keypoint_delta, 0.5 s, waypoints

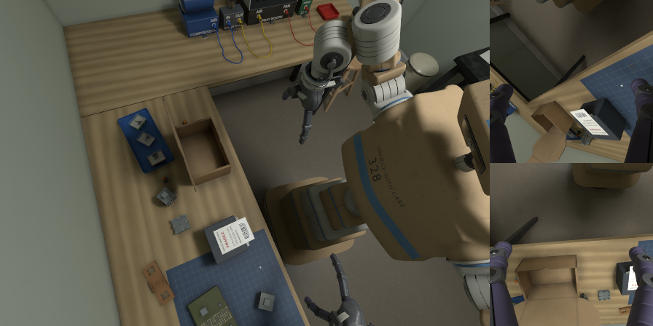R 190 523 349, 0 100 0, 26 0 -97, 126, tips 0 -74 146, 0 74 147. L 273 655 -82, -8 80 60, -36 54 -76, 126, tips 0 75 146, 0 -74 147. Base. Camera 828, 9 93 36, 100 -10 0

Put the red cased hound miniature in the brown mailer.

R498501502501500499501500499 L498500502502500499501500499 B546422538
